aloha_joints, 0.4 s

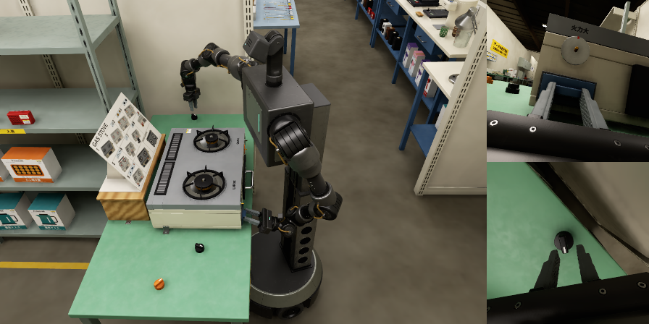R joints 76 78 -122 51 -49 24 -58, 300 -792 927, 0 -1 -100, -75 -67 0, 28. L joints -29 9 -44 70 57 71 32, 214 139 893, 85 -27 45, -30 -95 0, 39. Torso joints 886. Base. Camera 466 1164 2120, -18 -74 -65, -96 26 -4
[-0.501, 0.155, -0.765, 1.229, 1.000, 1.246, 0.552, 0.35, 1.326, 1.359, -2.137, 0.893, -0.861, 0.421, -1.020, 0.25, 0.886, 0.000, 0.000, 0.000]

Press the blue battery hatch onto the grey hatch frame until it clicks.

[-0.500, 0.154, -0.762, 1.228, 0.998, 1.247, 0.553, 0.00, 1.324, 1.355, -2.137, 0.890, -0.860, 0.423, -1.018, 0.25, 0.886, 0.000, 0.000, 0.000]
